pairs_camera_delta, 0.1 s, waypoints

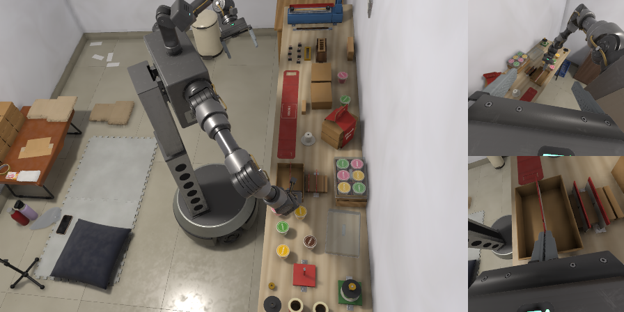R 254 159 1794, 17 -18 97, 99 2 -17, 2. L 35 -442 1630, 38 92 -9, -92 38 2, 110. Camera 2461, -13 -57 -81

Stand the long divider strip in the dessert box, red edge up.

R: position x=+1 y=+7 z=+11 rotation rx=+0.1 ry=+0.0 rz=+0.0 grip=-2 | L: position x=+0 y=+0 z=+0
